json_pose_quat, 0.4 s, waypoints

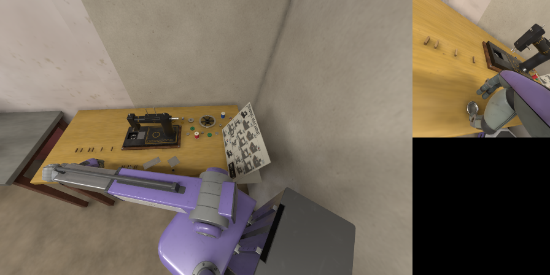R 756 169 835, 0 0 -100, 13 -99 0, 39, tips 15 21 122, 24 75 123, 6 75 122, -8 32 79, -18 32 70. Base. Head -55 53. Camera -1 111 1669, 34 -49 -80, -82 -57 0
{"arm": {"position": [0.756, 0.169, 0.835], "rotation": [0.001, 0.998, 0.066, 0.001], "gripper": 0.039, "thumb": [0.015, 0.021, 0.122], "index": [0.024, 0.075, 0.123], "middle": [0.006, 0.075, 0.122], "ring": [-0.008, 0.032, 0.079], "little": [-0.018, 0.032, 0.070]}, "base": [0.000, 0.000, 0.000], "head": [-0.963, 0.926]}

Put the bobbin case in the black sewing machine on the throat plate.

{"arm": {"position": [0.755, 0.170, 0.813], "rotation": [-0.002, 0.998, 0.066, -0.001], "thumb": [0.015, 0.020, 0.123], "index": [0.024, 0.075, 0.122], "ring": [-0.008, 0.032, 0.078], "little": [-0.018, 0.033, 0.071]}}
